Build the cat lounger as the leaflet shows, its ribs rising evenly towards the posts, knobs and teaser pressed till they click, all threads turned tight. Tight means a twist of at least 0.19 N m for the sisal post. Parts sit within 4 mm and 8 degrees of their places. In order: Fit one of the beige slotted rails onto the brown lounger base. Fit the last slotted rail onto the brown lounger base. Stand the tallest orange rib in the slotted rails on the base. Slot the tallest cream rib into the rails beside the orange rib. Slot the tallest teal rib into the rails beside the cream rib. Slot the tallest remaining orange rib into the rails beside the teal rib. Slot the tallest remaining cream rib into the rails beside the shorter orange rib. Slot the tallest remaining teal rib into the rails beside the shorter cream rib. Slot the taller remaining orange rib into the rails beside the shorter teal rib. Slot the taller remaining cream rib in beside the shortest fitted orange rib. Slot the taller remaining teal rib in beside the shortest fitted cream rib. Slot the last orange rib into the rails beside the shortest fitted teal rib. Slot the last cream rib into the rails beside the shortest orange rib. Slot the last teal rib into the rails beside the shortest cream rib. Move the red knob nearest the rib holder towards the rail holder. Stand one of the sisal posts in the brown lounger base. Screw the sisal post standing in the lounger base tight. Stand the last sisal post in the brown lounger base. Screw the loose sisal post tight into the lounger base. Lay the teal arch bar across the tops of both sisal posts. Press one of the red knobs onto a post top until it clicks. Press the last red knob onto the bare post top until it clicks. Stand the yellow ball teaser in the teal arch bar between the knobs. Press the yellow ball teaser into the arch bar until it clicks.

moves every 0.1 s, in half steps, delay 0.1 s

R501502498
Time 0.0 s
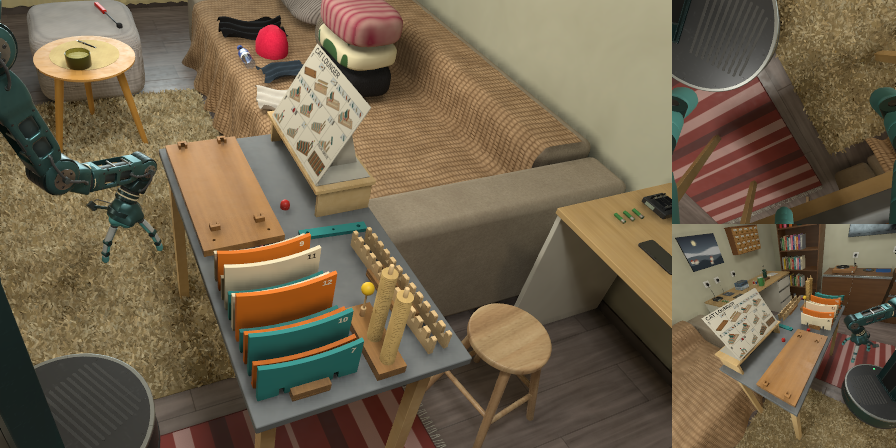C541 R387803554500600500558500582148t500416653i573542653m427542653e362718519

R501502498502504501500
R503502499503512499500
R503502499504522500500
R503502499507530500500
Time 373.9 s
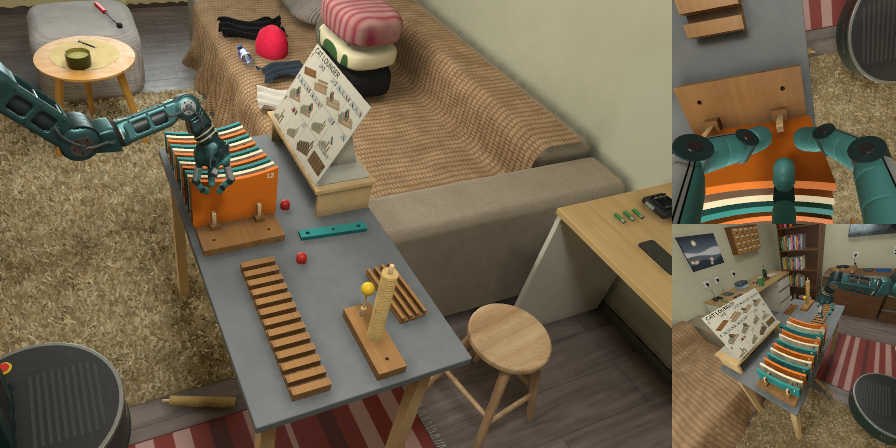C541 R444756566498600501407498538025t500478652i517510652m482510652e375702534

R503502499497608501500
R503500499499594502500
R503500499500576500500
R502502497500544500500
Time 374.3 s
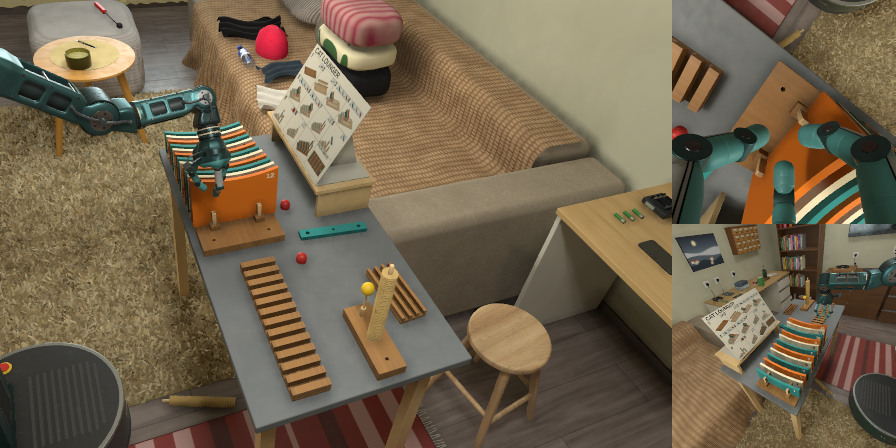C541 R444756566499600501457499590029t500477652i519511652m480512652e385689543

hold
R501502498499502502500
hold
R502502501500500500500
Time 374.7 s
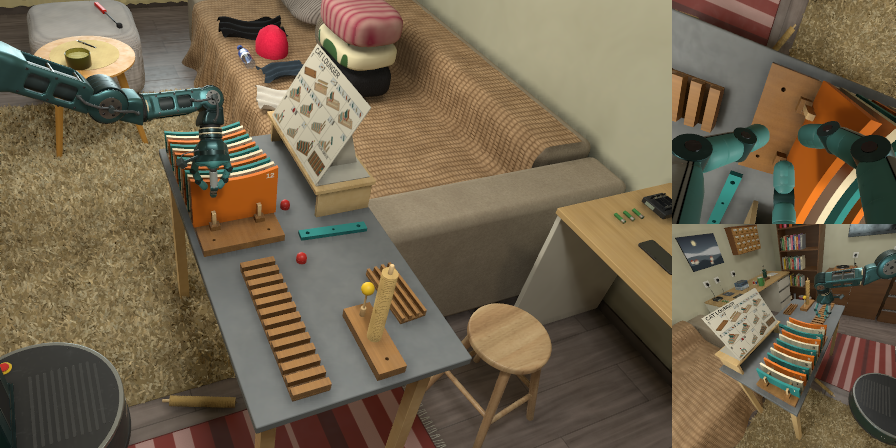C541 R444756566499600500476499597029t500477652i519511652m480512652e389683545

hold
hold
Rt500497500i503502500m497501500
R502502497500494500500t500491500i508505500m493504500
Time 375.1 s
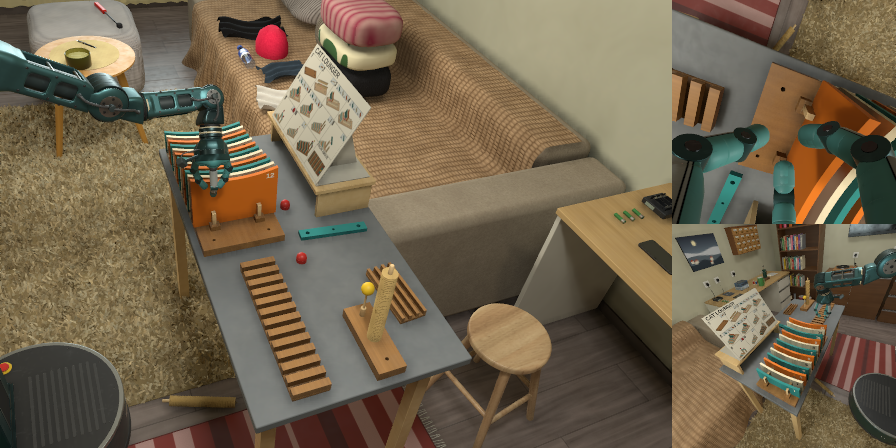C541 R444755566499600500476500597029t500477652i519511652m480512652e389683545

R502502497500470500500m493504500
R503504499500444500500
R500504500502418501500
R501502498503402499500
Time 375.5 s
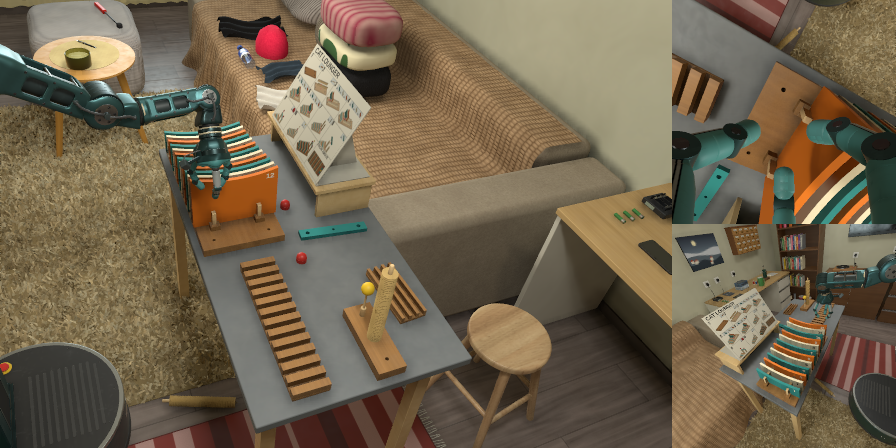C541 R444756566499600500457499590045t500468652i527515652m473515652e385688543

R500504496501392498500
R502504497501390498500t500502500i497499500m502499500
R502502497501390498500t500504500i496497500m504498500
R502502497501394498500t500504500m504498500
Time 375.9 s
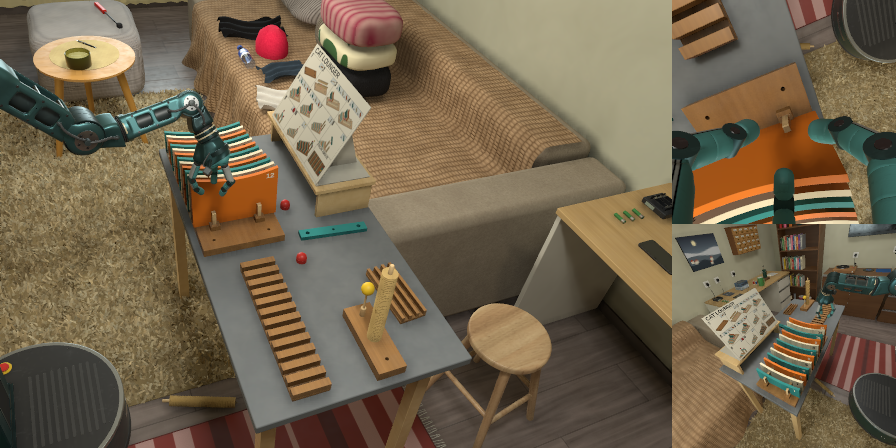C541 R444756566499600500408499538046t500468652i527516653m473516652e375701534

R502502497501406498500t500504500i496497500m504498500
R503502499503430499500t500504500i496498500m504498500
R503504499502484501500t500500501i499499500m501500500
R501504498500540500500t500506498i492495497m508495497
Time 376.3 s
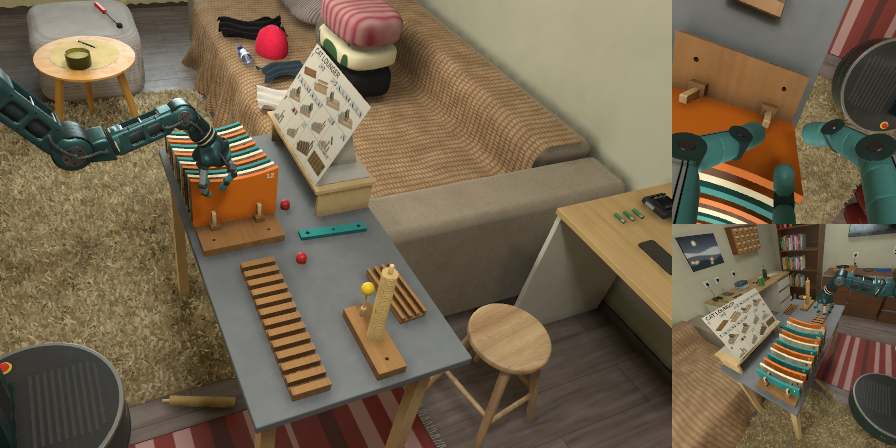C541 R444755566500600500403500474035t500474652i522513653m478513652e371706528

R501504498499580502500t500502500i499499500m502499500
R501502498499600502500t500505498i494497498m505497498
R503502499499608502500t500509497i489494495m511494495
R502502501498610499500t500499501i502501501m498501501
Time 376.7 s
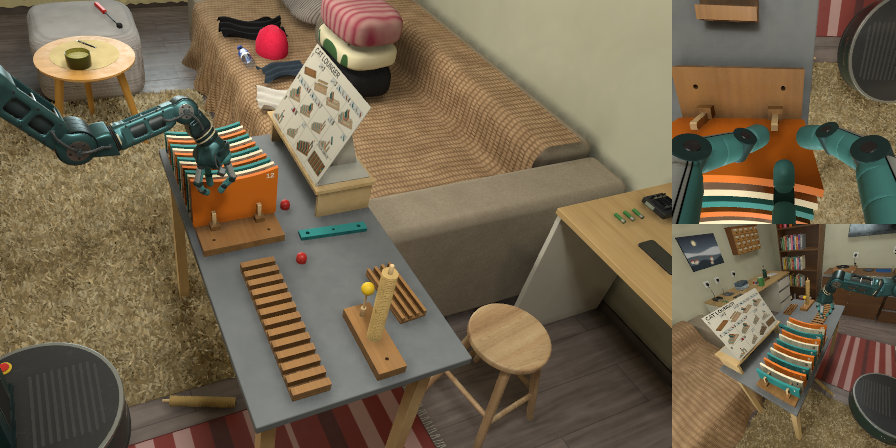C541 R444756566498600501402498519026t500478652i518510651m482511651e373704532

R503502499497610501500
R503502499497608501500
R504500498497594501500
R503500499498576499500
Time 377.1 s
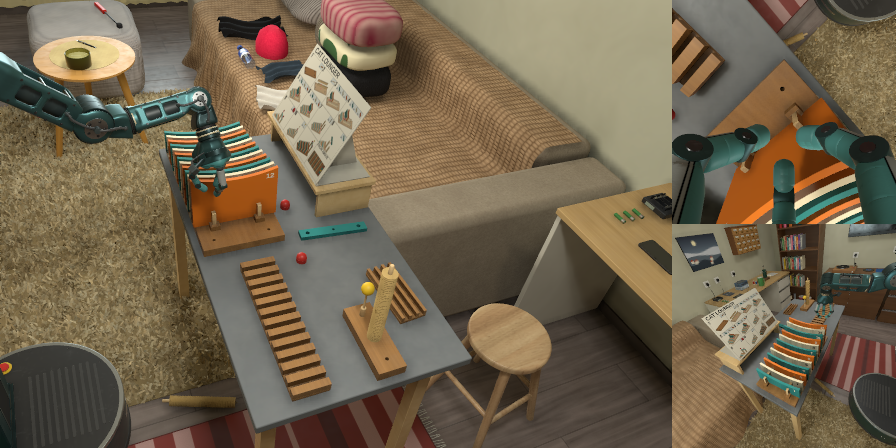C541 R444756566499600501443499582027t500477652i519511652m481511652e382693541

R503502499500544500500
R501502498
hold
hold
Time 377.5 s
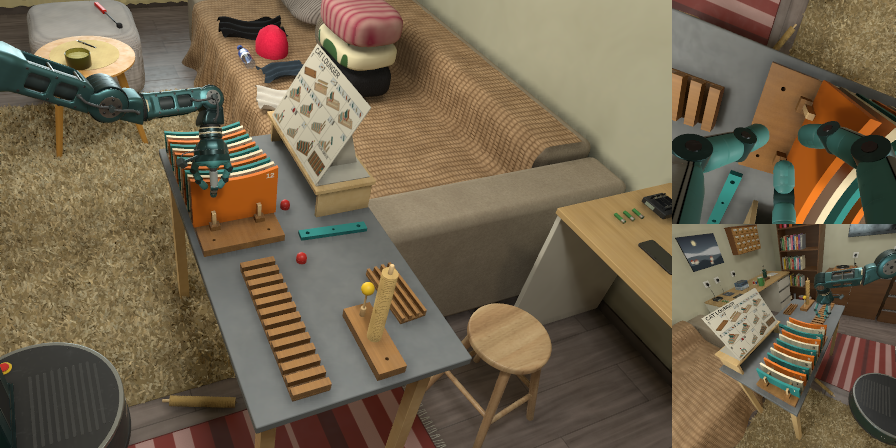C541 R444756566500600500476499597029t500477652i519511652m480511652e388683545

Rt500497500i503502500m497501500
Rt500492500i508505500m493504500
Rt500492500m492504500
R503502499500494500500
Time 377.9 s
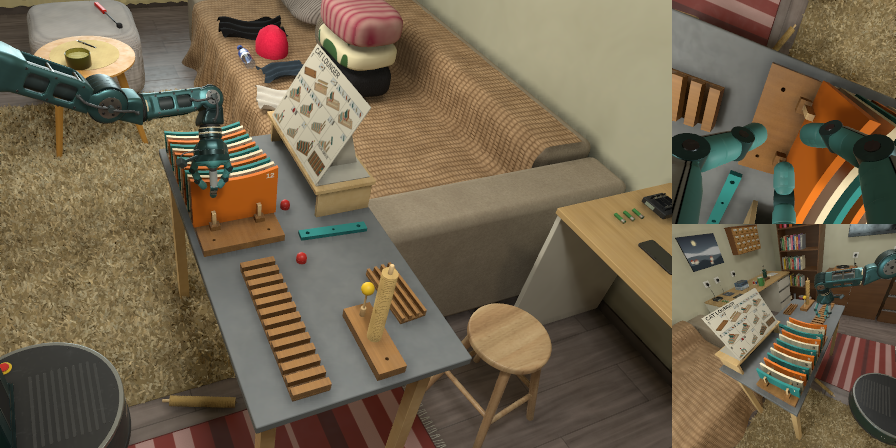C541 R444755566499600500475499597036t500473653i522513652m478513652e388683545

R503502499500472500500
R501504498500446500500t500499500
R501504498502418501500
R501504498503400499500
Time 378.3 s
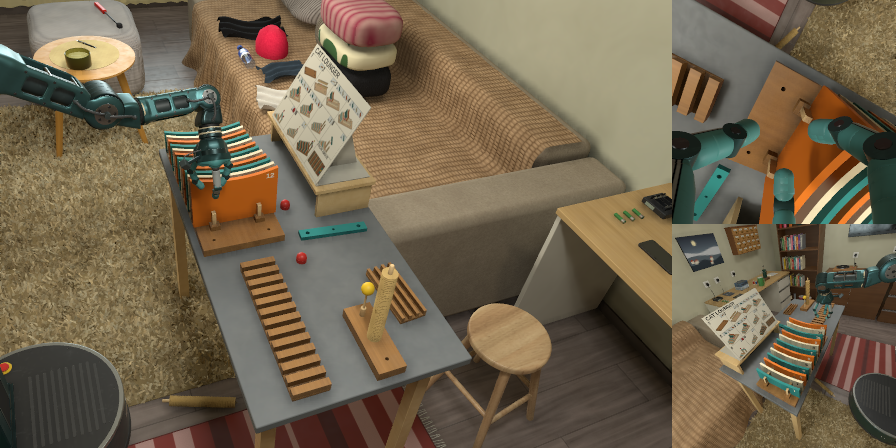C541 R444755566499600500457499591047t500468653i527516652m472516652e385688543

R501504498501392498500
R500504496501390498500t500503500i498499500m502499500
R502502497501390498500t500505500i496498500m504498500
R502502497501394498500t500505500i496498500
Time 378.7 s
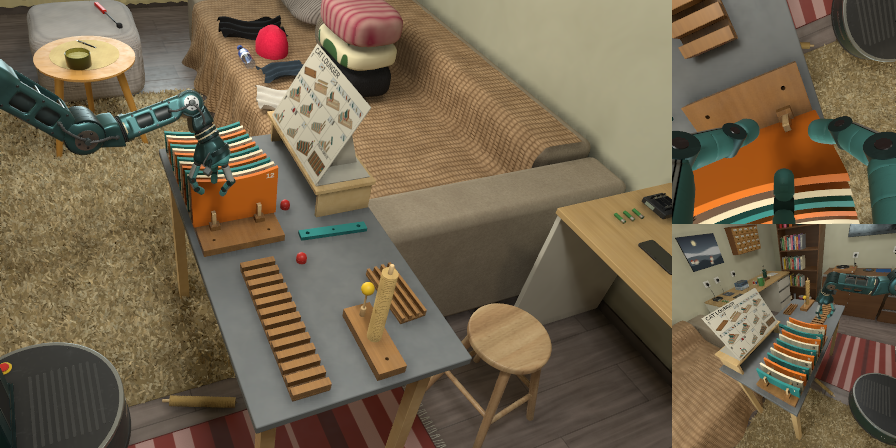C541 R444755566499600500408499538047t500468653i527516652m472516652e375701534

R502502497501408498500t500505500i496498500m504498500
R502502497501430498500t500505500i496498500m504498500
R502504497500482500500t500503500m504498500
R501504498502538501500t500505498i493496497m507496497
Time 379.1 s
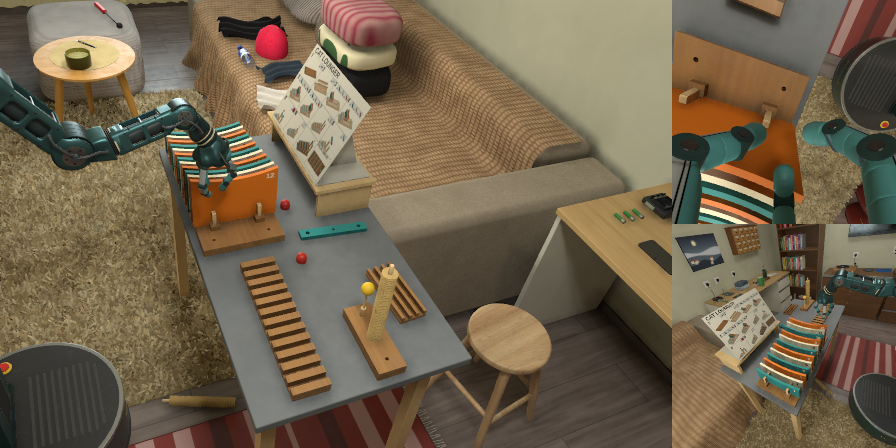C541 R444755566500600500403500474035t500475653i523513652m477513652e371706528

R500504500501580503500t500501500i499499500m501499500
R502502501499600502500m500500501
R503502499497610501500t500498501
R503502499498610499500
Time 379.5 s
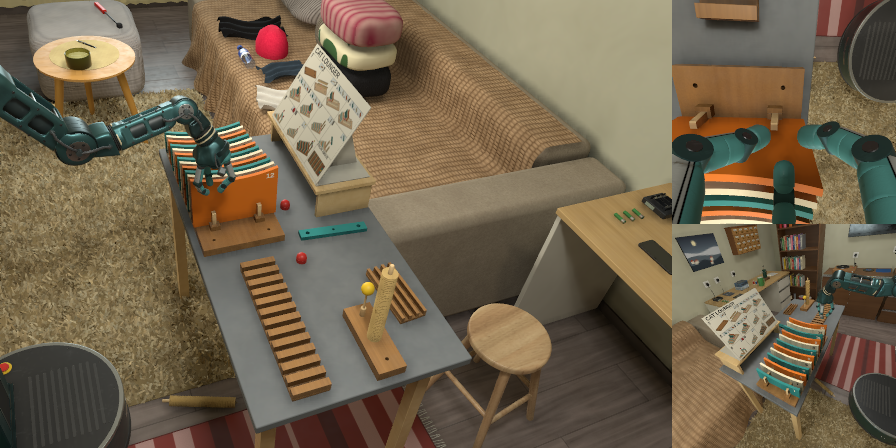C541 R444756566498600501402498519028t500478652i519511652m480511652e373704532

R503502499498610499500
R503502499497608501500
R504500498497594501500
R504500498499574502500
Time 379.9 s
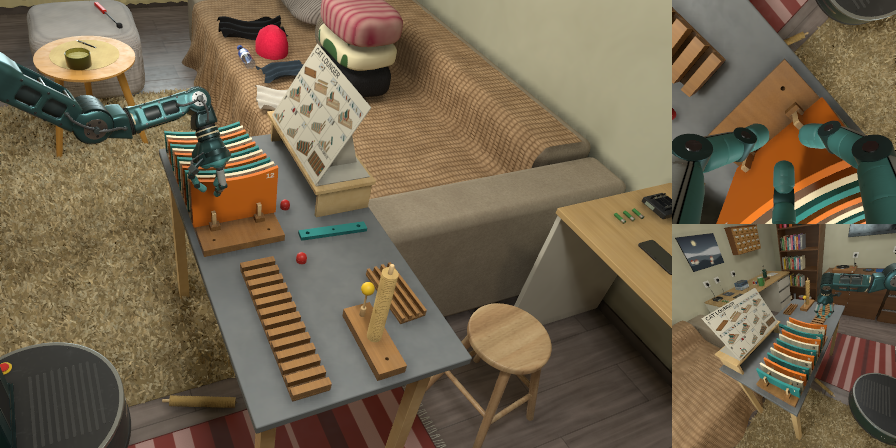C541 R444756566499600501444499583030t500477653i520512652m480512653e382693541

R503502499499544502500
R501502498500518500500
R501502498
hold
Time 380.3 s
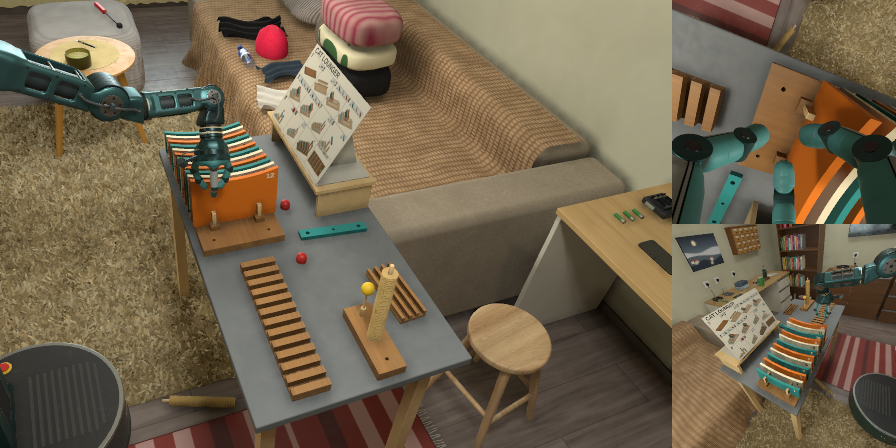C541 R444755566499600500476500597030t500477653i520512652m480512653e389682545

Rt500497500i502501500m498501500
Rt500492500i507504500m493504500
R503504499500498500500t500492500i508504500m493504500
hold
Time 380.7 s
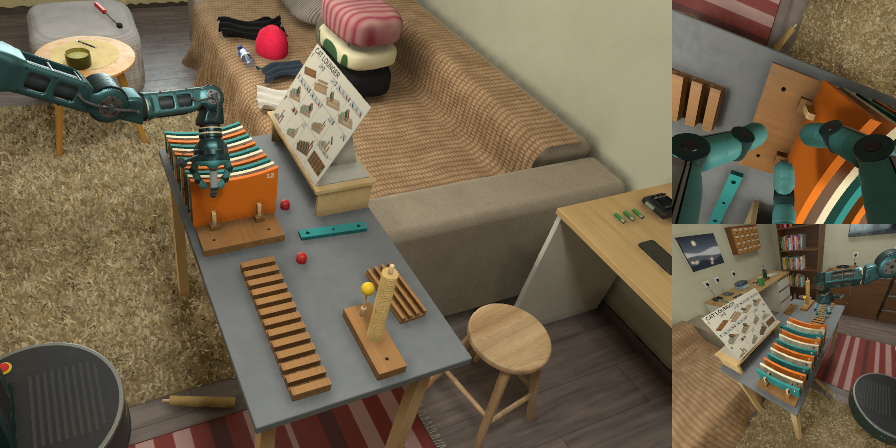C541 R444755566500600500476500597035t500473653i522513652m478513653e389683545

R501502498500494500500
R501502498502472501500
R501502498502444501500
R501504498500418500500
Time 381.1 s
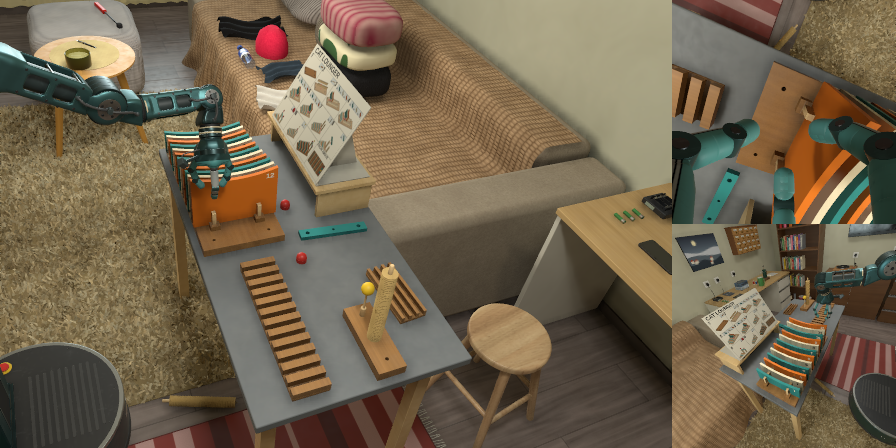C541 R444755566499600501468499595047t500468653i528516652m473516653e387686544

R501504498501402498500
R501504498501394498500
R501502498501390498500t500503500i498499500m503498500
R502502497501390498500t500505500i496498500m505497500
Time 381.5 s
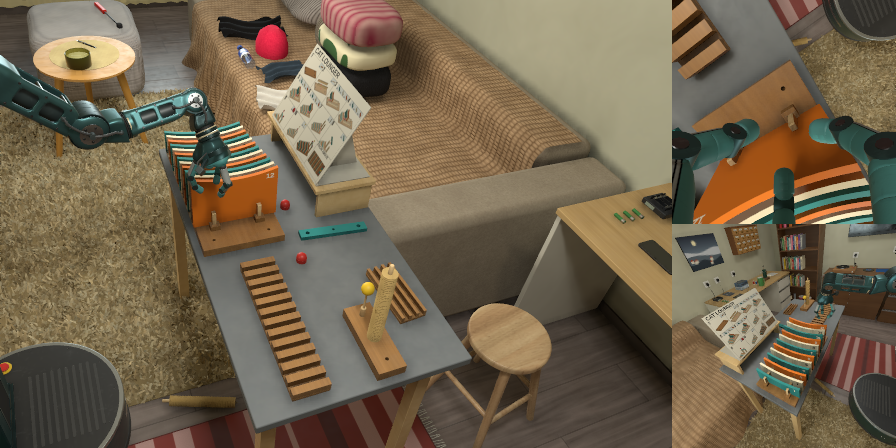C541 R444756566499600501417499556047t500468653i528516652m473516653e377699537

R502504497501394498500t500505500i496498500
R502504497501406498500t500505500i496498500m505497500
R502502497501428498500t500504500i496498500
R502502497500484500500t500501500i499500500
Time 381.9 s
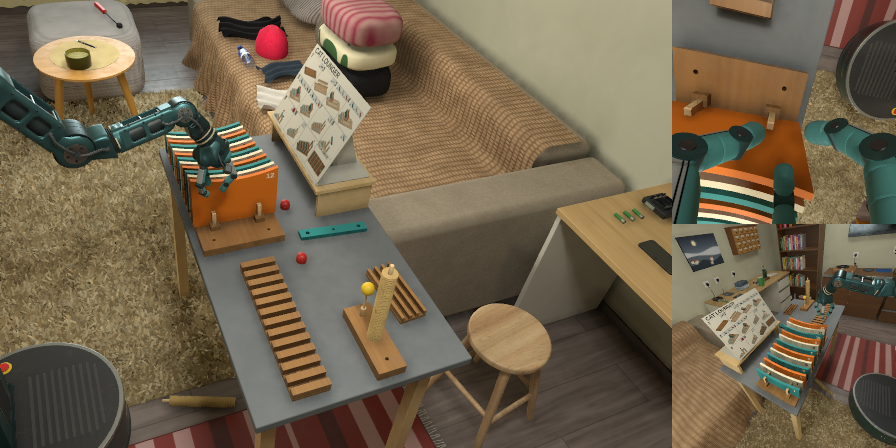C541 R444755566499600500401499485037t500474653i524514652m478513653e372706529

R501504498501540503500t500505498i494496498m507496497
R500504500501580503500t500501500i498499500m500500499
R502502501500600500500m499501500
R503502499498608499500
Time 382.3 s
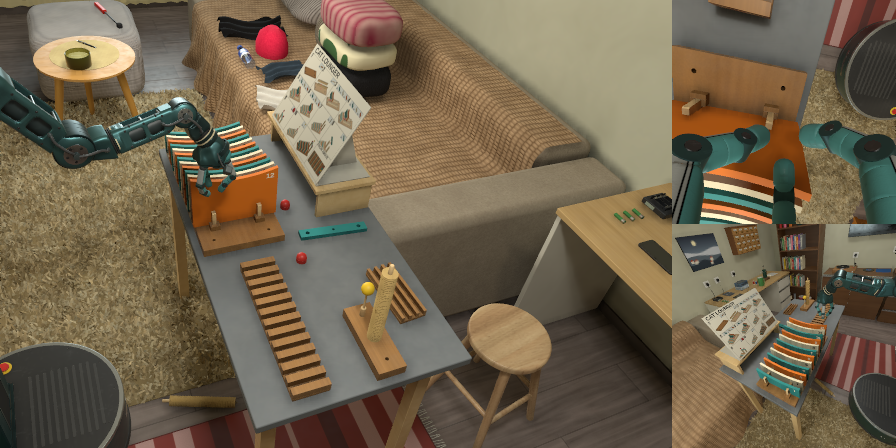C541 R444756566498600501400498500026t500478652i520511652m483510651e372705530

R503502499497610501500
R503502499497610501500
R503500499497608501500
R504502498499594502500
